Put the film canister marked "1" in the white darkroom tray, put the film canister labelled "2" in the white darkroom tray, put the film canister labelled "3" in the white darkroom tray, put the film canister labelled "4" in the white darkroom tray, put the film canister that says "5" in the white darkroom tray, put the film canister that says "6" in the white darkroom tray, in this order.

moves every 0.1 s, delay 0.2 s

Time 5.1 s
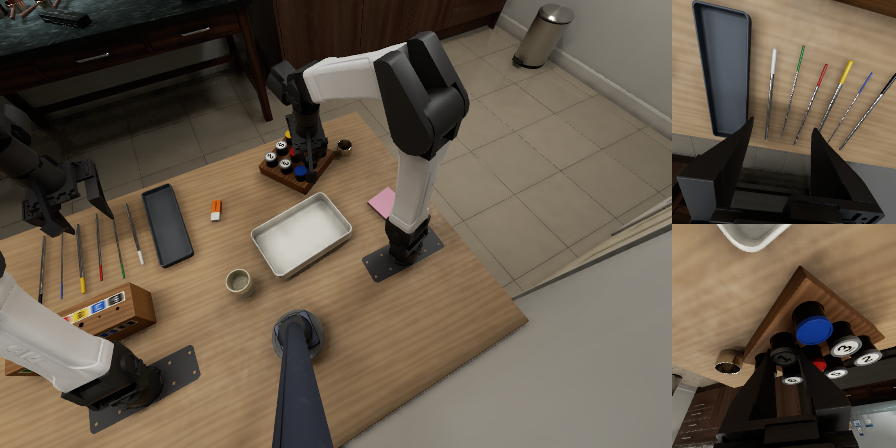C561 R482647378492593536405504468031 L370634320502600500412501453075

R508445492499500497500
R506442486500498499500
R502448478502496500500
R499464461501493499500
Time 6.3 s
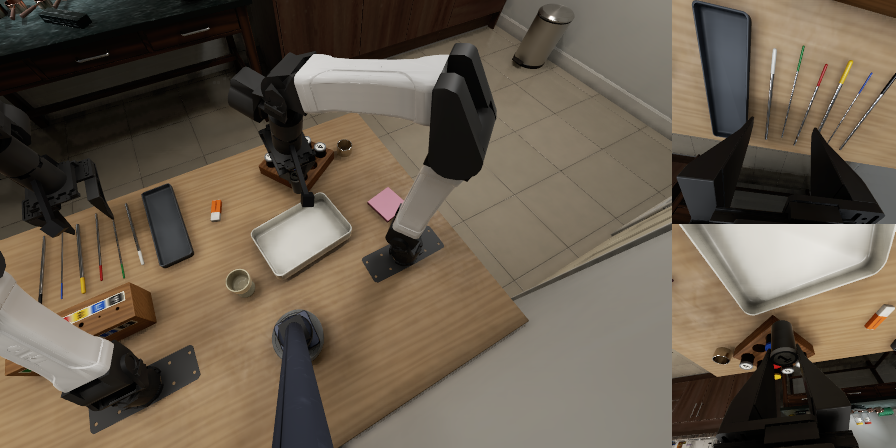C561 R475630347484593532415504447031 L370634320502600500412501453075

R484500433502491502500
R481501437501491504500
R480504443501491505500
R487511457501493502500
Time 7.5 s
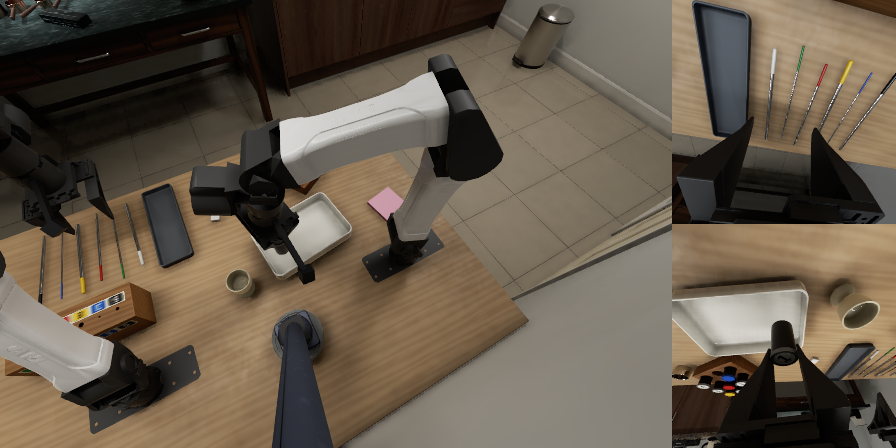C561 R468632311474593527432503427031 L370634320502600500412501453075

R481547504501500505500
R494543505502500500500
R505535506502500496500
R507524506502500496500
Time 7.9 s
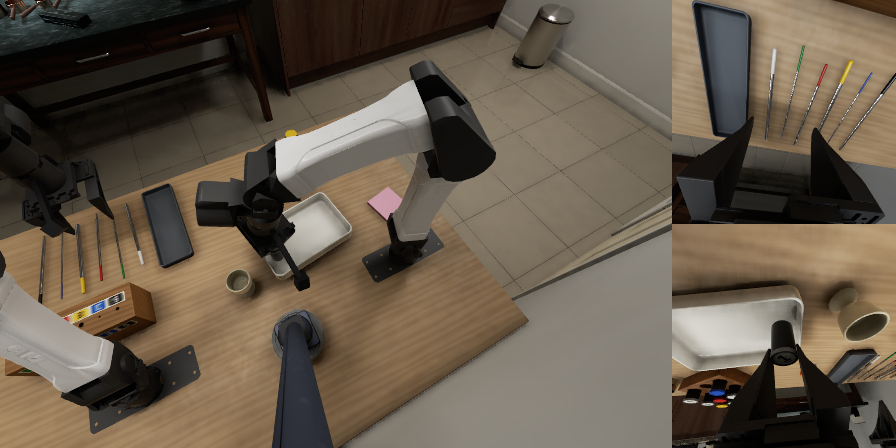C561 R465642311472592527432500427031 L370634320502600500412501453075

hold
R503511505502500498500
hold
R503511505502500498515
hold
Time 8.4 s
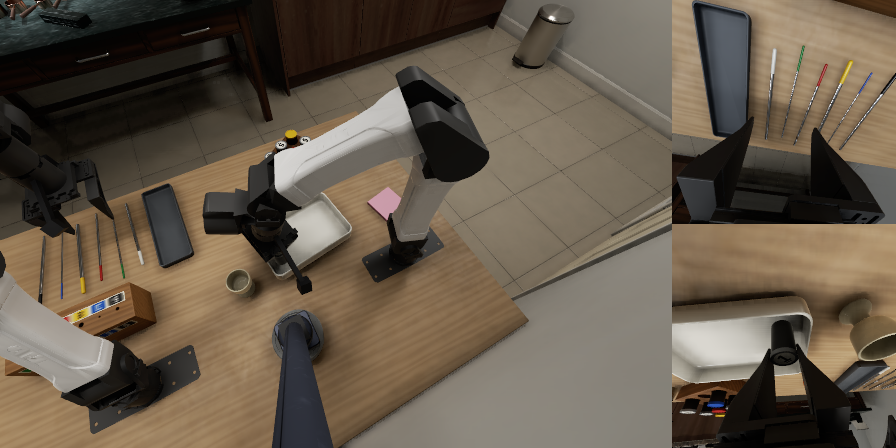C561 R466647311474593527432502427031 L370634320502600500412501453075

hold
hold
R502503505
R508486505502500496500
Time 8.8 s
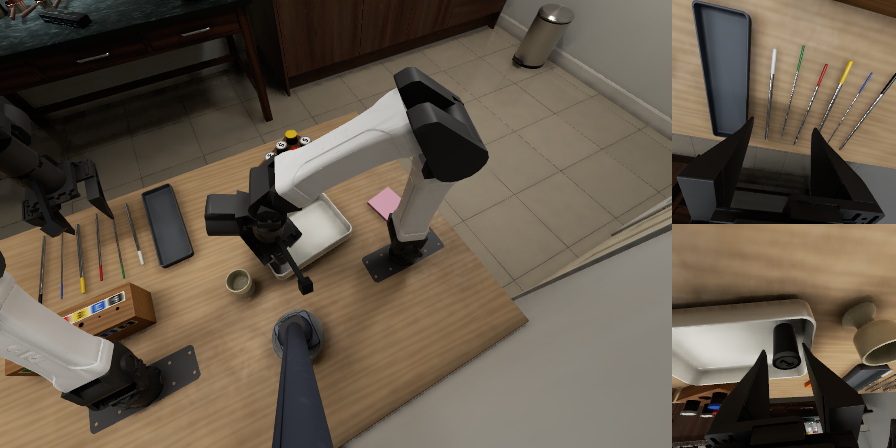C561 R466648312474593527432503427046 L370634320502600500412501453075

R514467506502500494500
R509454510501501496500
R498448517499503500500
R487459533499505503500
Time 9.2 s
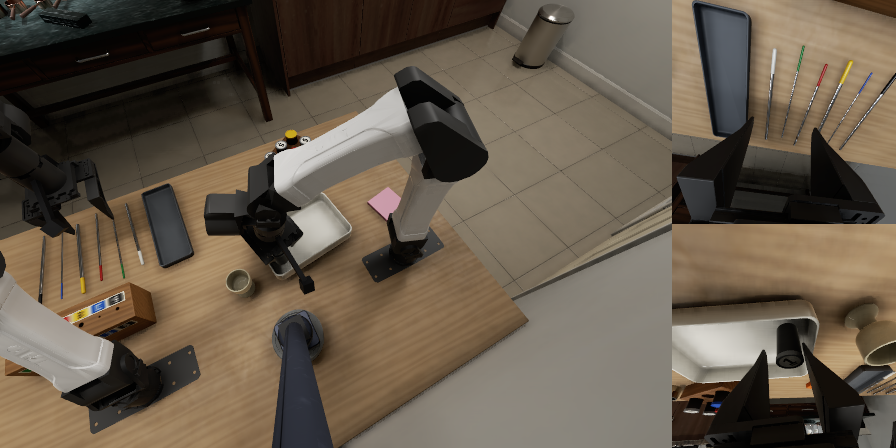C561 R468647312477593528432505427046 L370634320502600500412501453075

R481476550499508503500
R480490563499509502500
R480496570499510501500
R481500573499510500500
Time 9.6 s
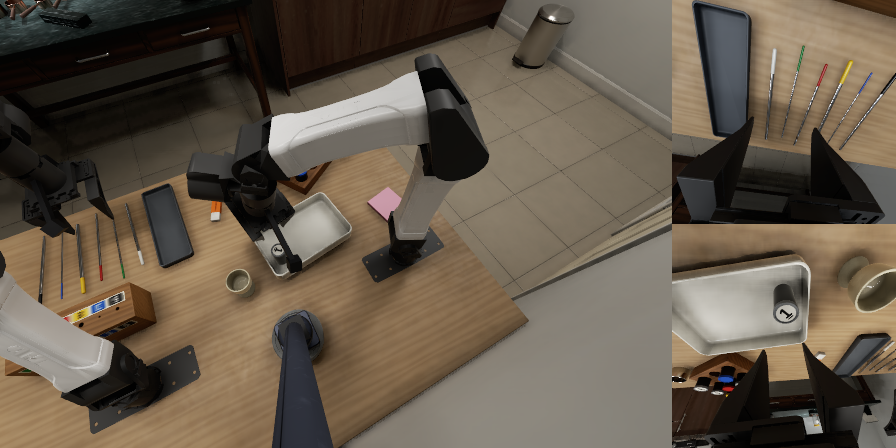C561 R463635321475592529426501432046 L370634320502600500412501453075

R483500573499510500500
R486500571499510499500
R490502570498510497500
R491504570498511497500
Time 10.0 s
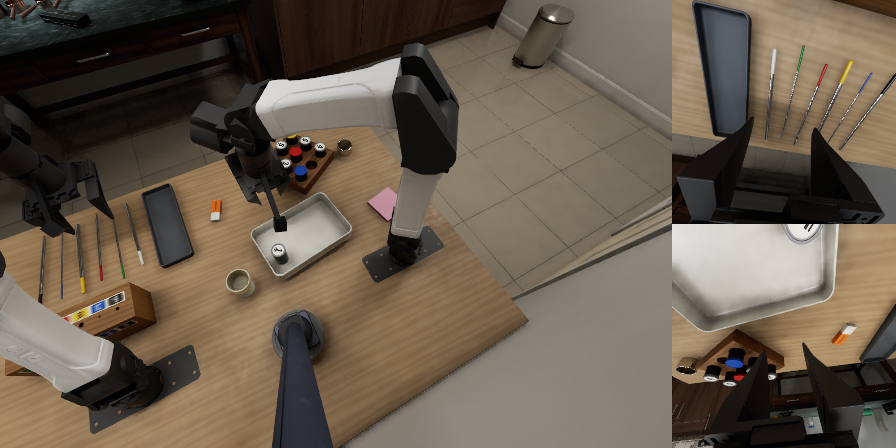C561 R460635342481593532417503444046 L370634320502600500412501453075

R492506570498512497500
R494508567498514497500
R495509561499515497500
R495509549500513497500
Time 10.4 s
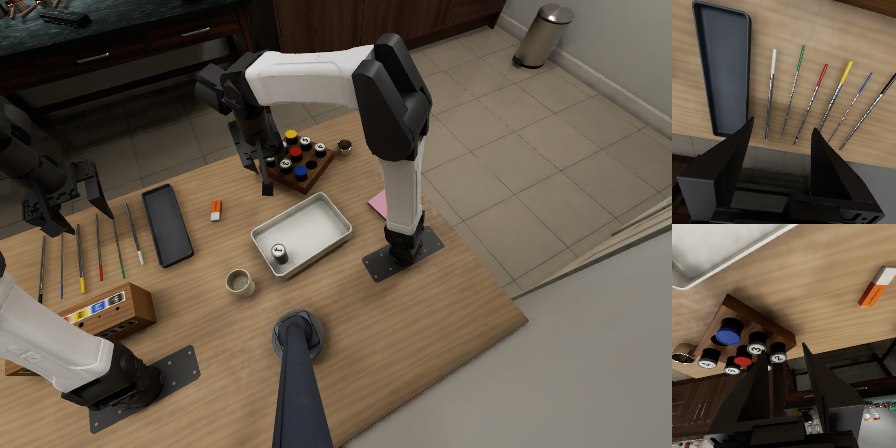C561 R457635363486593535410503456046 L370634320502600500412501453075

R497509535500510498500
R500508521
hold
hold
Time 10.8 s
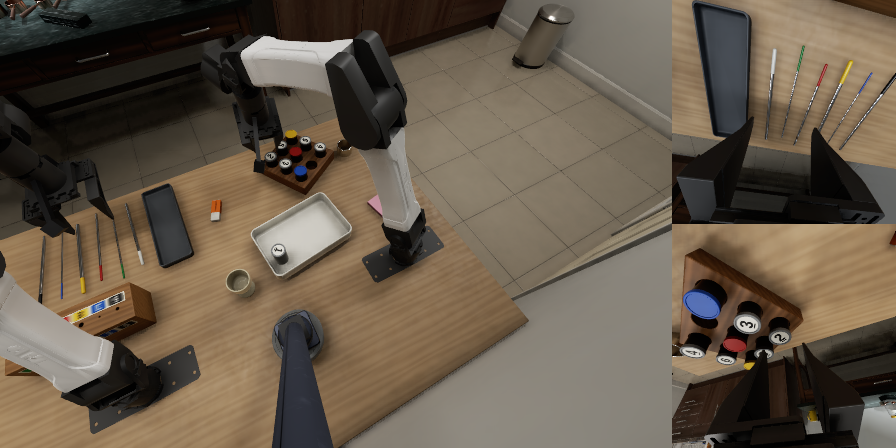C561 R454637378490593536406503467046 L370634320502600500412501453075

hold
R495514507500501501500
R491526509500500504500
R492536508499499503500
R497544505498499501495
R503541500496499498500
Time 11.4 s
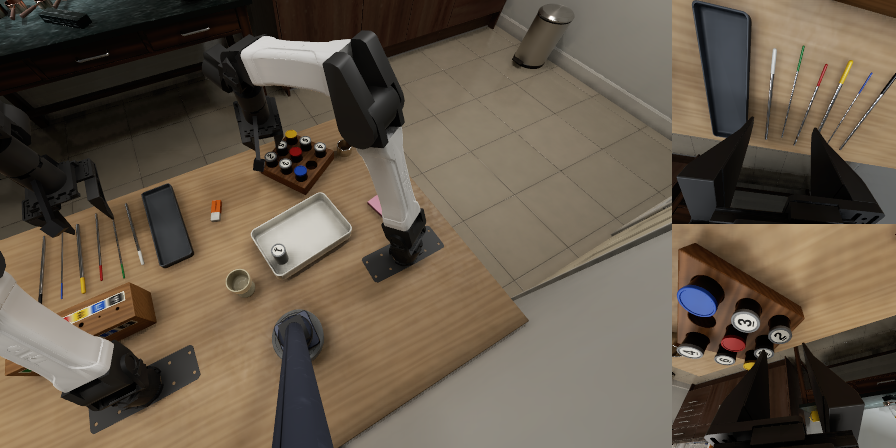C561 R454638379490593537405503468046 L370634320502600500412501453075

R506531497496499496495
R505520497497499497495
R503513499498499498495
R502511500499499499495
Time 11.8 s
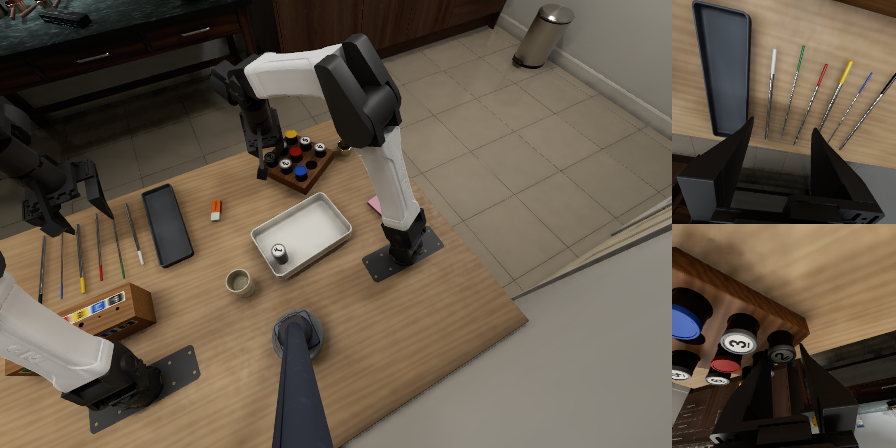C561 R454647380491593535405503468040 L370634320502600500412501453075

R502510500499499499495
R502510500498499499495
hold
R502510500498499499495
